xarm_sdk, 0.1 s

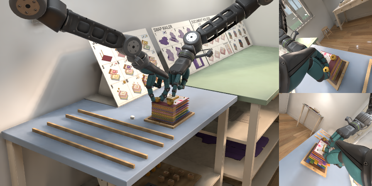R 182 -133 77, -5 15 -99, -26 95 16, 0, tips 33 78 95, 29 110 121, 5 40 64, -10 38 59. L 156 1 92, 0 0 -100, 27 96 0, 17, tips 15 -30 124, 23 -61 125, 6 -63 125, -10 -42 56. Base. Camera -704 787 496, 74 -60 -32, -63 -78 0
right.set_servo_cartesian([181.9, -132.7, 77.3, 171.0, -0.5, -164.9])
right.set_gripper_position(0)
right.move_thumb(32.6, 77.9, 94.8)
right.move_index(28.6, 110.1, 121.0)
right.move_middle(5.4, 40.0, 64.3)
right.move_ring(-10.1, 38.0, 58.8)
left.set_servo_cartesian([156.3, 1.3, 91.6, -180.0, 0.1, 164.1])
left.set_gripper_position(147)
left.move_thumb(15.0, -30.3, 123.8)
left.move_index(23.3, -61.1, 124.8)
left.move_middle(6.4, -62.8, 125.3)
left.move_ring(-9.8, -42.0, 56.4)
base.move(0.0, 0.0, 0.0)

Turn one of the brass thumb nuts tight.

right.set_servo_cartesian([182.0, -134.5, 73.6, 172.0, -0.4, -164.9])
right.move_thumb(32.9, 78.0, 95.1)
right.move_index(27.7, 104.5, 123.4)
right.move_ring(-10.0, 37.3, 59.2)
left.set_servo_cartesian([157.1, 0.2, 91.9, -179.8, -0.4, 145.6])
left.set_gripper_position(18)
left.move_thumb(15.2, -41.5, 120.7)
left.move_index(22.5, -56.8, 123.4)
left.move_middle(6.2, -56.8, 123.1)
left.move_ring(-9.8, -42.4, 56.0)
base.move(0.0, -0.2, 0.0)
